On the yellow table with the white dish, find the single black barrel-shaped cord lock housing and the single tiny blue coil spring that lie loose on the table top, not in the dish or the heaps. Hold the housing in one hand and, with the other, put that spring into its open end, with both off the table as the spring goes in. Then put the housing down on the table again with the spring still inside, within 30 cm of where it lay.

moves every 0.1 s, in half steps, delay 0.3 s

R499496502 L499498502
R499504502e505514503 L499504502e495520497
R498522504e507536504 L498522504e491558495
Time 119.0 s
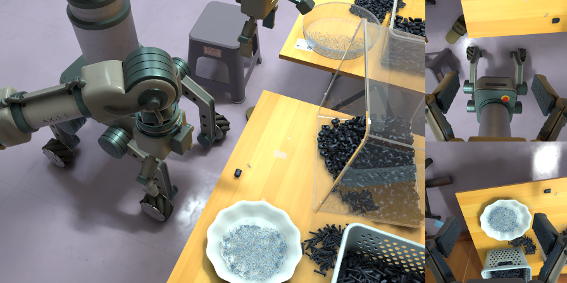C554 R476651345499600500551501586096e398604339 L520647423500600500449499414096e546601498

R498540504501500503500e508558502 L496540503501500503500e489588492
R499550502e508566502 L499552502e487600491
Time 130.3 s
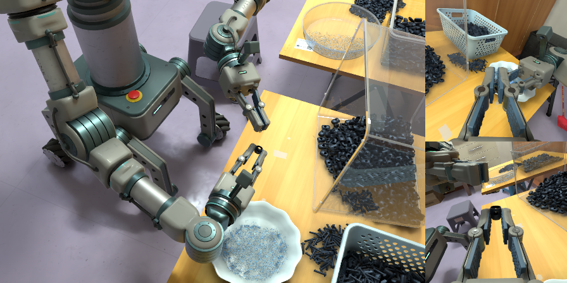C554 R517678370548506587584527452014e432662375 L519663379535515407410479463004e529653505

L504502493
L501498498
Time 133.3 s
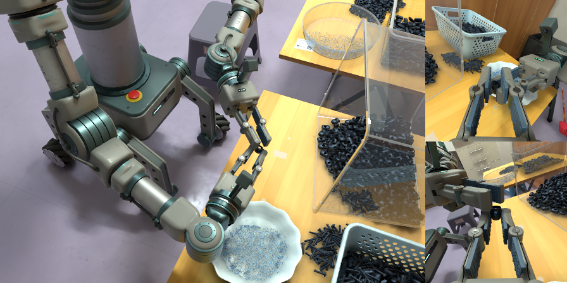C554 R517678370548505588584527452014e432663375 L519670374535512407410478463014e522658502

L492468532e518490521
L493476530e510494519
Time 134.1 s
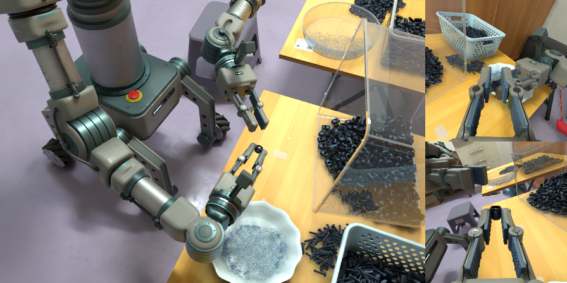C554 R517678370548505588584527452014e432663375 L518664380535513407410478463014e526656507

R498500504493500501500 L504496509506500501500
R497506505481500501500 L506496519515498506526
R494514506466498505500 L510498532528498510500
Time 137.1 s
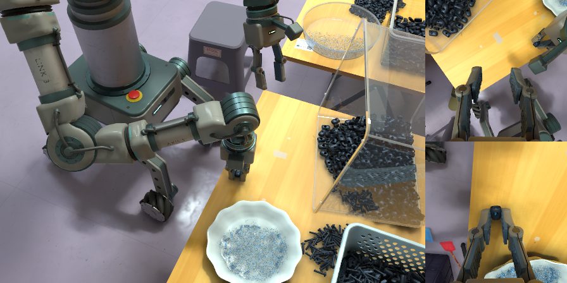C554 R509705375500600500598500480014e430658367 L527665411515590460415491447040e551623506

R499492502
R499482502
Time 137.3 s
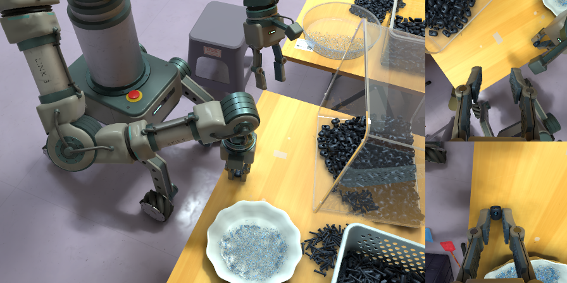C554 R509705375500600500598500480023e430658367 L527665411515590460415491447040e551623506

R500464500
R500446500
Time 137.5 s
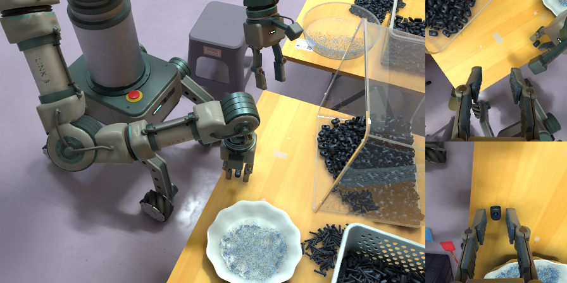C554 R509705375500600500598500480028e430658367 L527665411515590460415491447040e551623506

R499432502500500500512
R500428500e517472473
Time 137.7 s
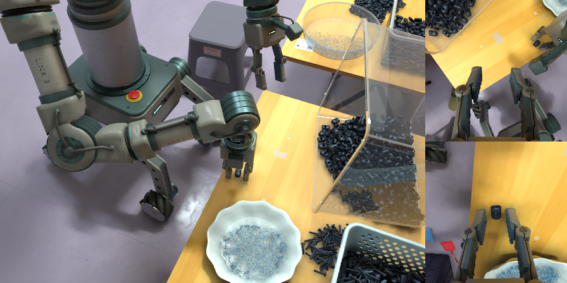C554 R509704375500600500598500480028e430658366 L527665411515590460415491447040e551623506

R500440500e517464464
R498458499e512470473
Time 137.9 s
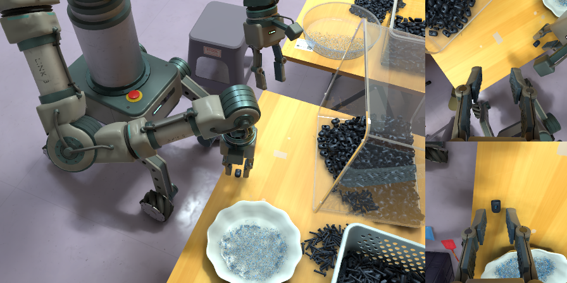C554 R509700375500600500598500480028e431657366 L527665411515590460415491447040e551623506

R497474501e510484485
hold
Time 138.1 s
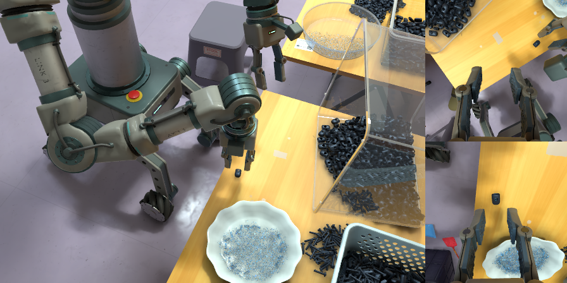C554 R509693375500600500598500480032e432654363 L527665411515590460415491447040e551623506

hold
hold
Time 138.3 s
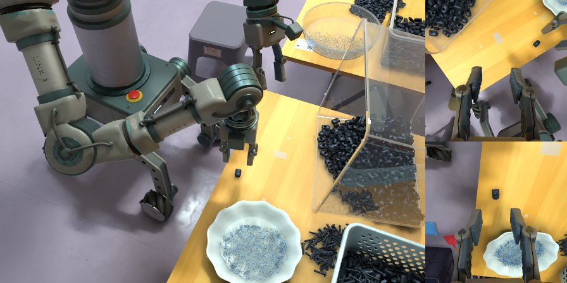C554 R509687375500600500598500480040e433651360 L527665411515590460415491447040e551623506

hold
hold
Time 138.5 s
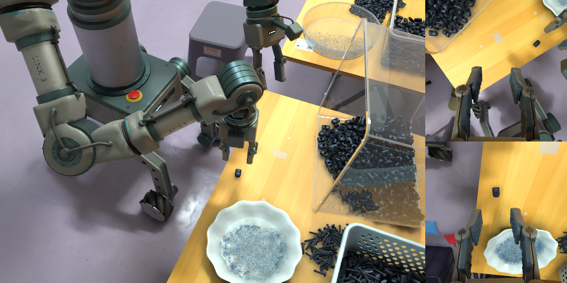C554 R508685375500600500598500480040e433650359 L527665411515590460415491447040e551623506

hold
hold
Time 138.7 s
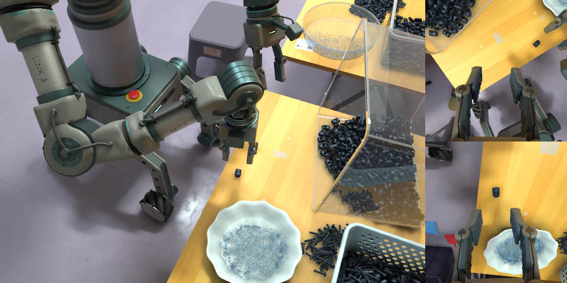C554 R508685375500600500598500480040e433650359 L527665411515590460415491447040e551623506

hold
hold
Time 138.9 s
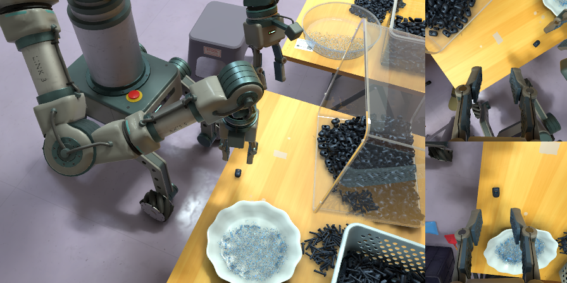C554 R509685375500600500598500480040e433650359 L527665411515590460415491447040e551623506

hold
hold
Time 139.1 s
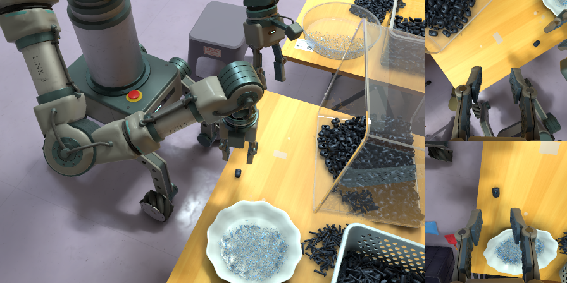C554 R509685375500600500598500480040e433650359 L527665411515590460415491447040e551623506

hold
hold
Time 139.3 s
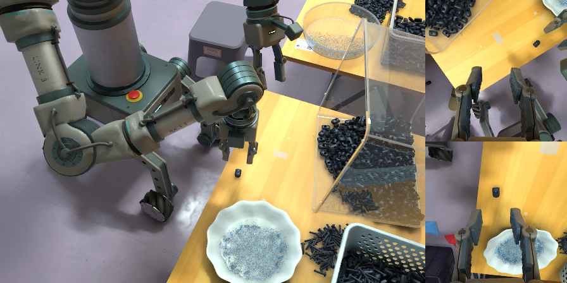C554 R509685375500600500598500480040e433650359 L527665411515590460415491447040e551623506

done
